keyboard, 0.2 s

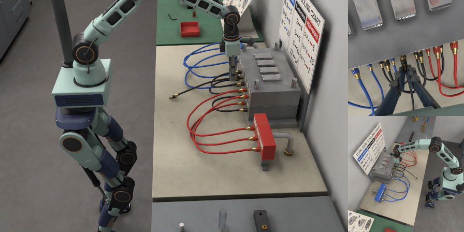R 230 958 1513, 8 100 -1, 3 -1 -100, 9. Base. Camera 1095, -2 61 79, 100 3 0

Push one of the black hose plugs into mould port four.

> d9 r1 x9
